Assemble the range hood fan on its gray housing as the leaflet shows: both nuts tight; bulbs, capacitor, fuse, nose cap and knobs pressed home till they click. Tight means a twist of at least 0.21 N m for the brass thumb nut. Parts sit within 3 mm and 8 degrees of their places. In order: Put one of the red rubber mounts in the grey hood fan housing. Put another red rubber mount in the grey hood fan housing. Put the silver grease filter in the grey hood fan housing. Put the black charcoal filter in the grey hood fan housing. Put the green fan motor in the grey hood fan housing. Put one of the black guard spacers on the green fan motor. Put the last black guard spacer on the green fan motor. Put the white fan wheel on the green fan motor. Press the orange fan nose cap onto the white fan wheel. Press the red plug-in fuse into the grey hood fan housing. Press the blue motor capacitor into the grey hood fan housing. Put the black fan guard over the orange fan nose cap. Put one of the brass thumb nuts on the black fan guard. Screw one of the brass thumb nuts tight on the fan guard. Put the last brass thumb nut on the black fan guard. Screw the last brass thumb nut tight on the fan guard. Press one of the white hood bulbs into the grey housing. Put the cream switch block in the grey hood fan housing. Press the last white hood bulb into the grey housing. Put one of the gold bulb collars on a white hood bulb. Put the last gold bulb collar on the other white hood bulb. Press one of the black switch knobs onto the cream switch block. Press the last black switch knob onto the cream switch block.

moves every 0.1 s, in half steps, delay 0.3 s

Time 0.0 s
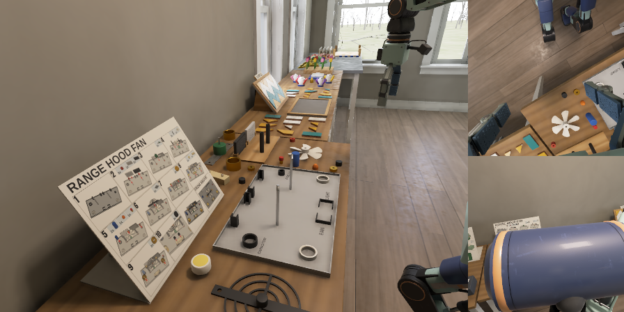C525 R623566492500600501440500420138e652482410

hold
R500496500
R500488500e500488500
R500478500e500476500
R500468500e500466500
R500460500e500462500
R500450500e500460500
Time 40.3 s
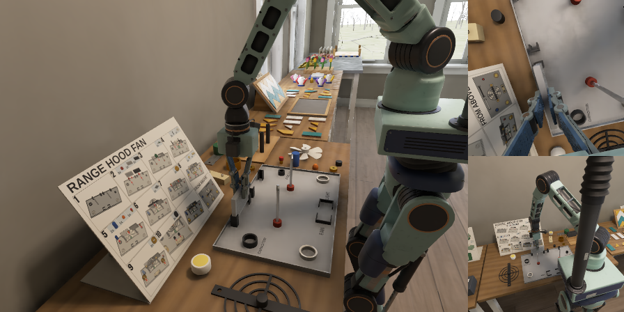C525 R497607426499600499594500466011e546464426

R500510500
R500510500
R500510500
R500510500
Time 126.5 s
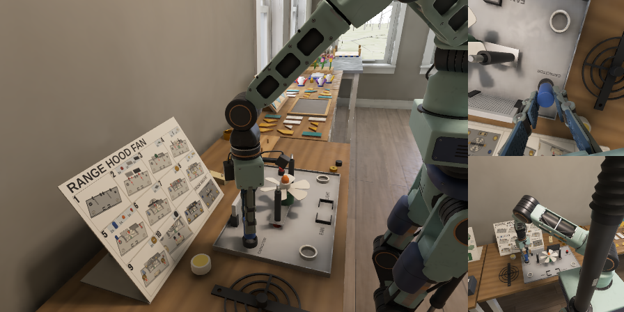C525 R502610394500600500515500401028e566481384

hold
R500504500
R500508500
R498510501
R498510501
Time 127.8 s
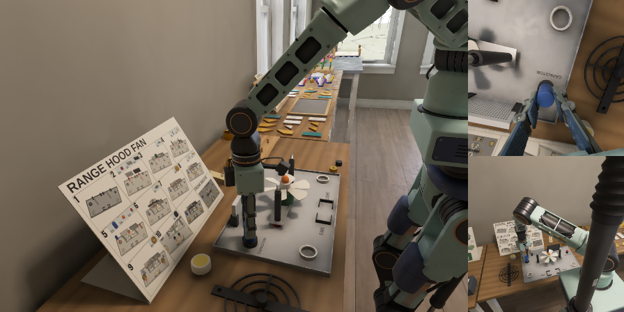C525 R502613394500600500515500401028e565483384

R498520501
R498522501
R500522500
R500522500
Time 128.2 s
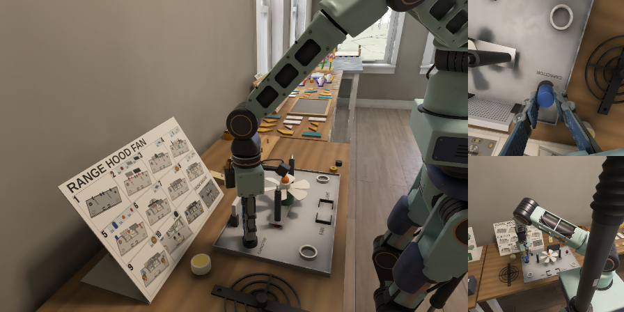C525 R502614394500600500515500401028e564484384

hold
R498502501
hold
hold
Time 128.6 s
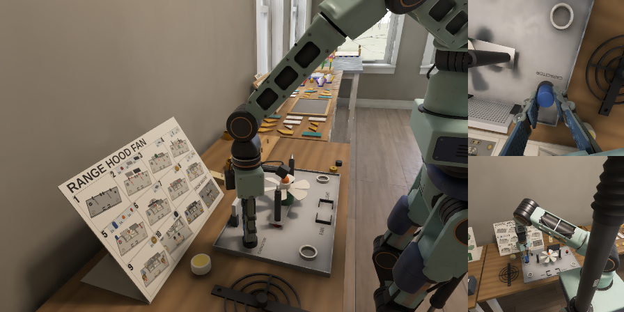C525 R502615394500600500515500401028e564485384

hold
hold
hold
R500500500
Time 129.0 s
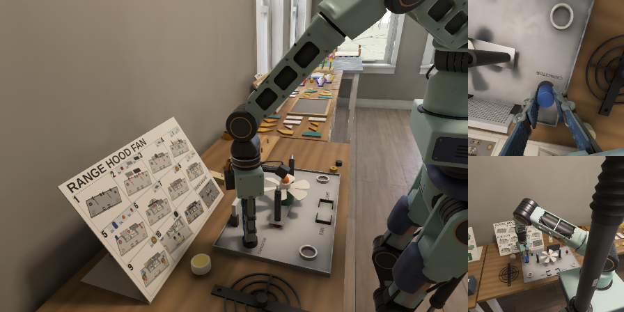C525 R502615394500600500515500401028e564484384

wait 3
R500500500500500500512
R498502501
hold
R500502500
R500498500
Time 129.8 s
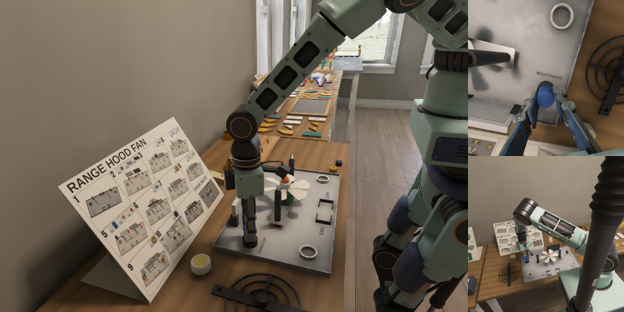C525 R502615394500600500515500401031e564484384

R500478500
R500452500
R500428500
R501420497500498500500
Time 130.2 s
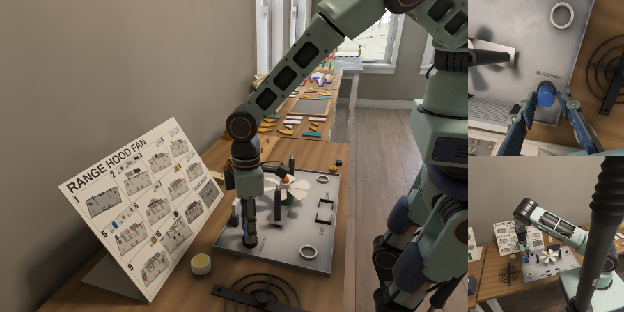C525 R502615394500600500515500401040e564484384

R500430485500492500500
R503450466500482500500
R507472439500466500500e524490479
R509490414501450497500
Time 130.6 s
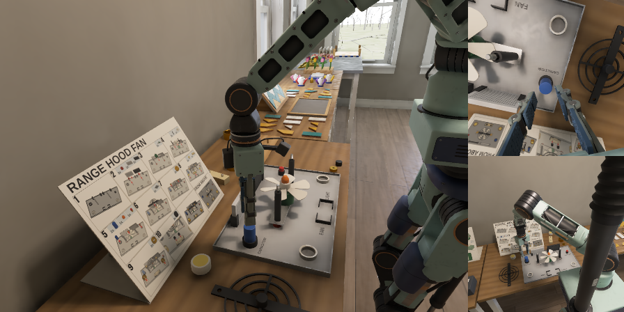C525 R502600394499600500516500401040e569475385

R511502396502440499500
R512508389500436500500
R512510389500436500500
R508514399500442500500
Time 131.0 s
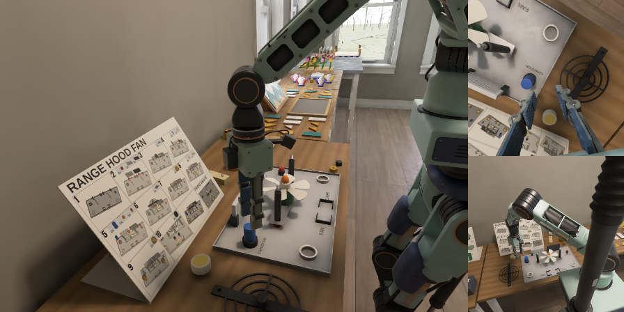C525 R504594379500600500544500410040e574472382

R506528422498456501500e498532475
R504544448497470499500e493538479
R503562477
R501572493498496501500
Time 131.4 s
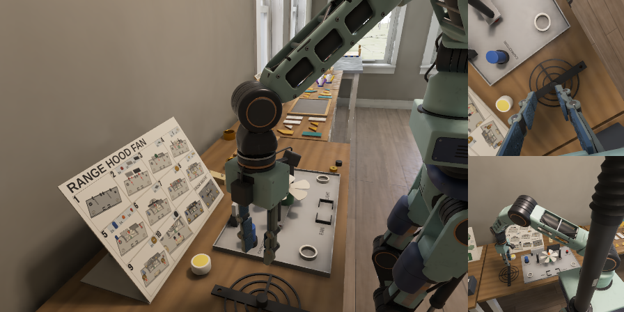C525 R506598354500600500581500442040e576478374

R500562500
R498542501
R499520503
R501508502
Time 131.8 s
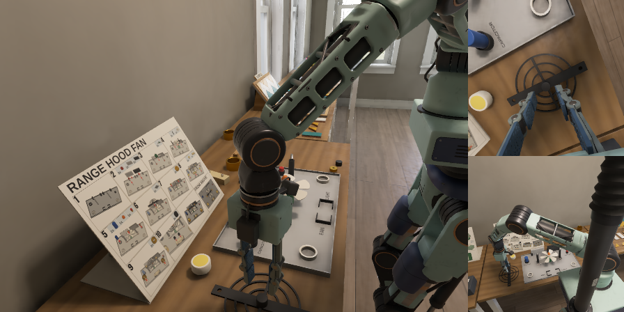C525 R507611351500600500585500447040e573486372

hold
hold
R500518500
R501534502
R501538502
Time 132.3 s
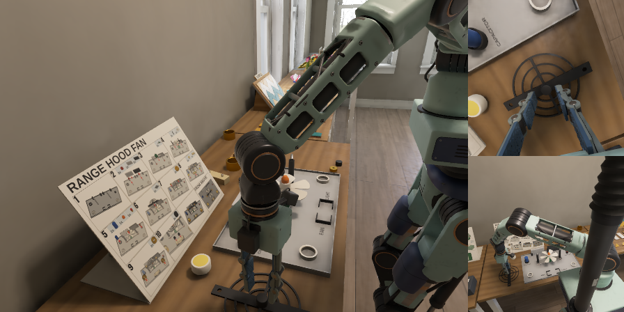C525 R506615351500600499585500447040e571489372

R500530500
R500516500
hold
hold
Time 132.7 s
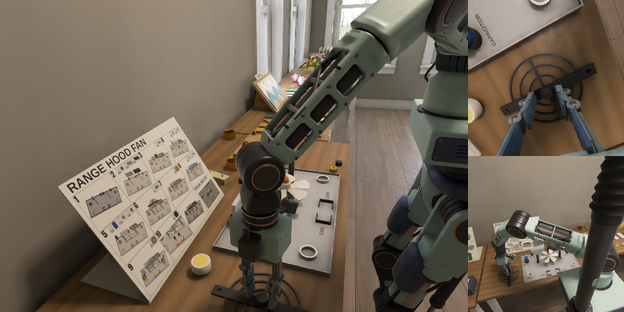C525 R507620352500600499585500447040e570493372

R500500500502500499472
hold
R500500500500500500500
hold
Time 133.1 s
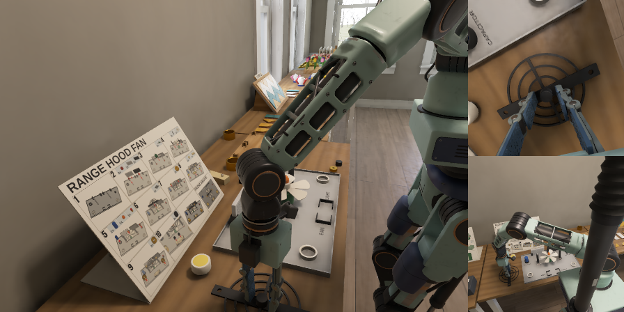C525 R507622351500600500585500447040e570495371

hold
hold
hold
hold
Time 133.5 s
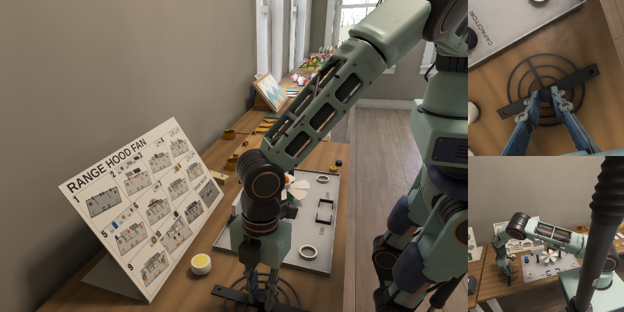C525 R507622352500600500585500447023e569495371

R501476508500506500500
R505452522500512500500
R512430545500524500500
R521420565500536500500e530422515
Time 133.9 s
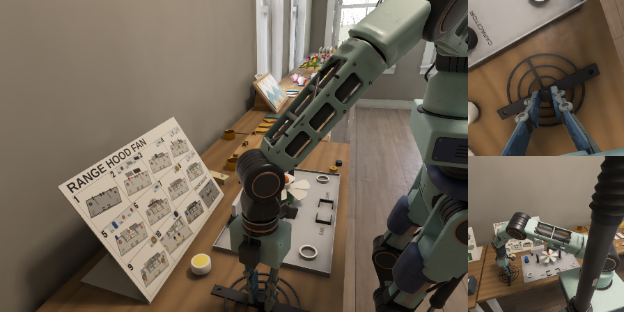C525 R507622352500600500585500447022e569495371

R524414577499542498500
R527416584501546497500
R526418589501548497500
R527420591501550497500
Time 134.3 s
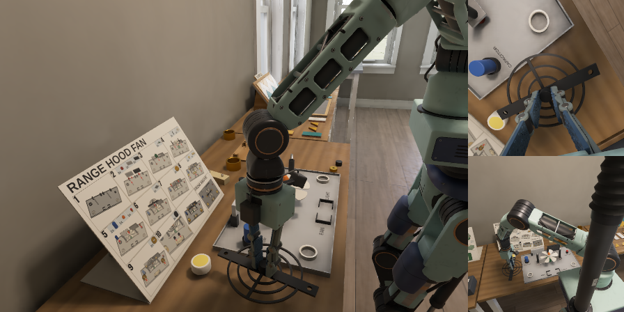C525 R510604365499600499568500427022e576476376

R528432597501554497500
R531450606502558499500e529456527
R533470616502562499500
R535486615501564497500
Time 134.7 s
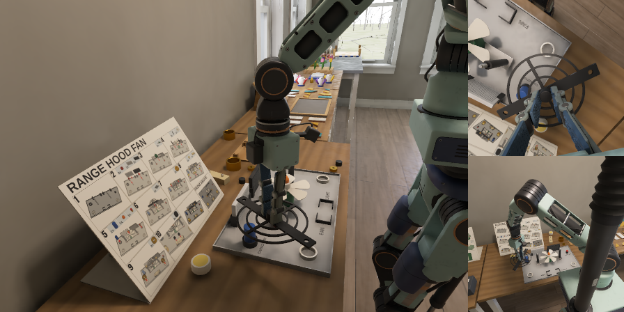C525 R515589382499600499542499409022e581464383

R534496618501566497500
R534500618501564497500e491490525
R532502612502560499500e488496522
R528506599502554499500e484500524
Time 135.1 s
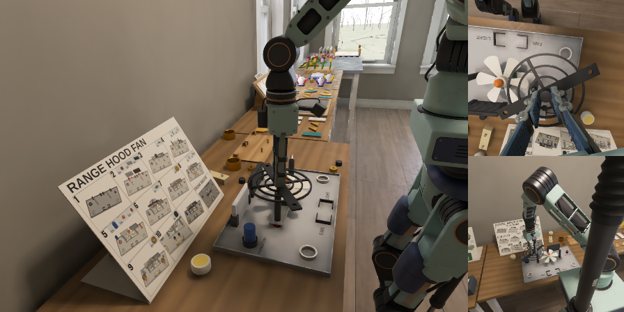C525 R522583407499600499495499400022e586455390

R520512569502540499500e484506518
R514516544502524499500e482508510
R506512519502510499500
hold
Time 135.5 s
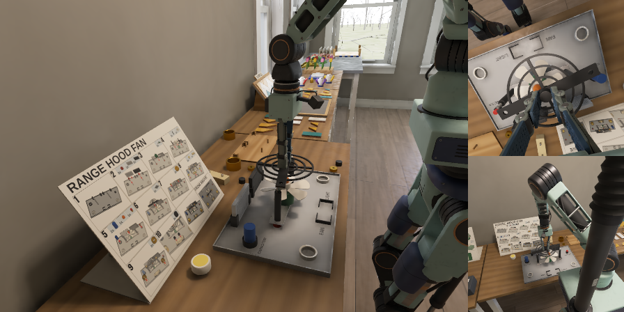C525 R529584430499600499454499411022e583453397

hold
hold
R500500500
R500504500
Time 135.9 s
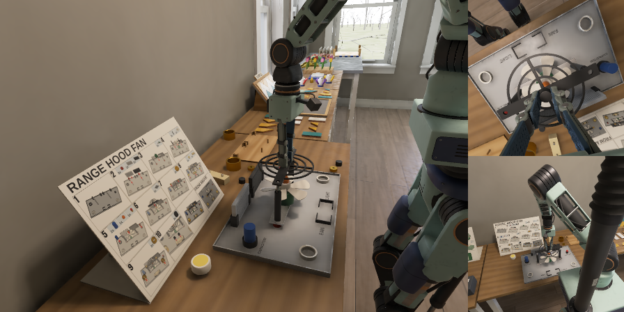C525 R530587434500600500447500415022e580454398

R500508500
R500510500
R500510500498502501500
R500510500
R500510500500500500500
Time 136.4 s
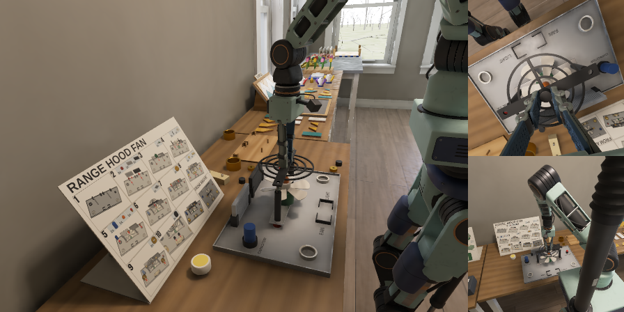C525 R530587434500600500448500415022e580455398

R500510500
R500510500
R500510500
R500510500
